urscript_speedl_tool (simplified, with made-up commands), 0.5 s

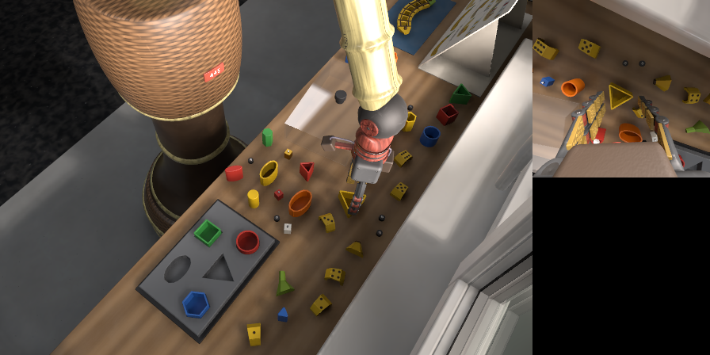R 183 852 472, -1 100 0, -22 0 -98, 67. Base. Camera 1684, -2 85 52, 100 2 0

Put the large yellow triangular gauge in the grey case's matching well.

speedl(in_tool([-0.001, 0.001, 0.014, 0.00, 0.00, 0.00]), a=5)
rq_move(125)
set_base([0.000, 0.000, 0.000])
